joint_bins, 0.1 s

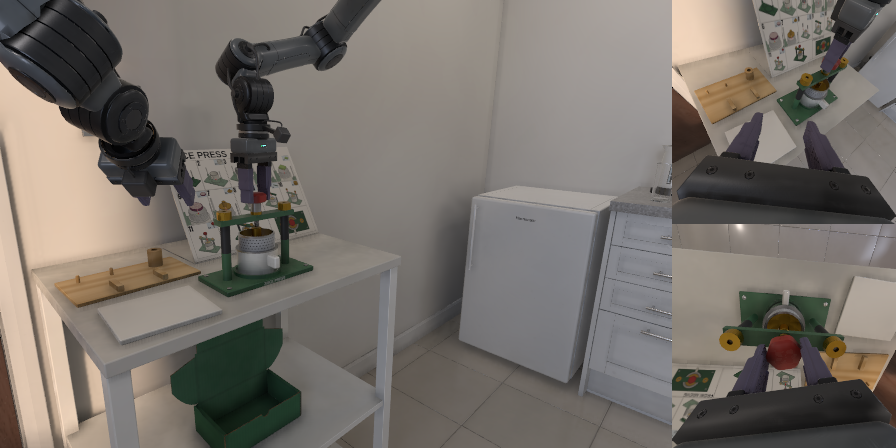R joints 58 10 -106 102 -76 -35 168, 250 -3 184, 0 0 -100, -26 97 0, 45. L joints 21 74 -124 123 51 -3 -152, 158 228 224, 58 -53 -61, -68 -74 0, 58. Torso joints 726. Base. Camera -475 495 334, 68 -70 -24, -72 -70 1

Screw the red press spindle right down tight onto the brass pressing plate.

128 128 128 128 128 128 128 168 128 128 128 128 128 128 128 157 128 128 128 128
